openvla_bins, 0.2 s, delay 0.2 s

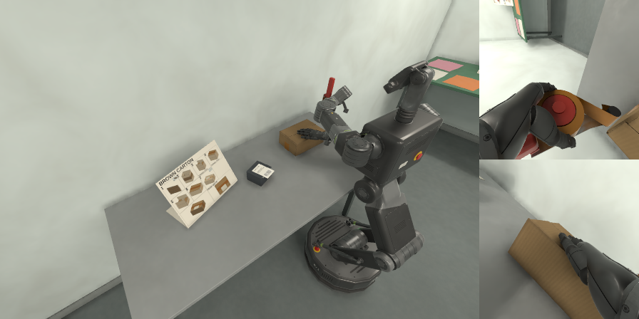R 475 -113 1599, -27 52 81, -73 -66 18, 30, tips 55 104 74, 27 144 97, 4 154 101, -18 146 95, -40 123 85. L 621 -377 1597, -48 12 87, -85 21 -49, 96, tips 16 6 124, 22 -113 120, 5 -110 123, -12 -108 122, -28 -105 102. Base. Camera 1876, -8 -74 -67

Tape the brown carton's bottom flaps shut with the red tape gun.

128 128 129 128 128 128 72 128 128 128 128 128 128 128 128 128 128 128 128 128 128 128 129 138 137 128 126 130 234 128 128 128 128 128 128 128 128 128 128 128 128 128 128 128 128 128 128
